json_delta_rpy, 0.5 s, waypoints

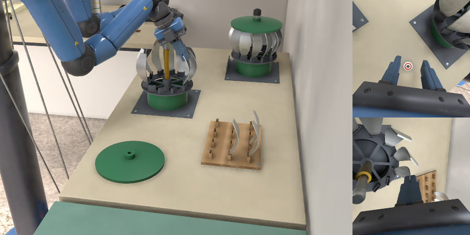R 487 68 199, 47 -6 -88, 87 -12 48, 1. L 461 325 102, 25 -44 -86, -87 -50 1, 46. Base. Camera 424 -1307 750, 2 87 -50, 100 -3 -1

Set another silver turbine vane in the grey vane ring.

{"right": {"position": {"x": 0.3, "y": 0.8, "z": -3.6}, "rotation": {"roll": -0.1, "pitch": 0.2, "yaw": 0.7}, "grip": 0.00}, "left": {"position": {"x": -0.1, "y": -0.1, "z": 0.0}}}
